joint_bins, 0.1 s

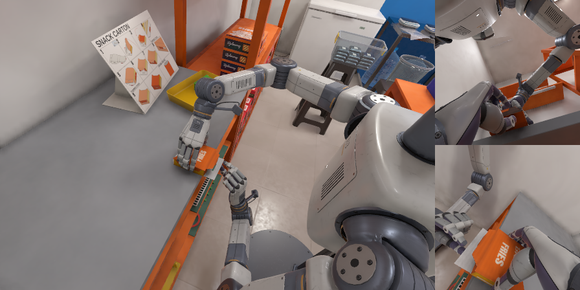R joints 81 32 -84 97 104 -62 -37, 495 -8 33, 0 -1 -100, -11 99 -1, 96, tips 15 -15 122, 21 103 125, 4 100 126, -13 100 122, -28 96 106. L joints 23 15 -87 81 -128 -96 122, 404 -41 3, 89 -22 41, 40 -10 -91, 10, tips 15 -29 125, 15 -64 125, 6 -44 74, -10 -40 66, -22 -39 60. Torso joints 562. Base. Camera 282 397 579, 24 -65 -72, -88 -45 11

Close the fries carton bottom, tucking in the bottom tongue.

128 128 128 128 128 128 128 229 128 128 128 128 128 128 128 128 128 128 128 128 128 128 128 129 129 128 130 129 129 127 27 128 128 128 128 128 128 128 128 128 128 128 128 128 128 128 128 128 128 128
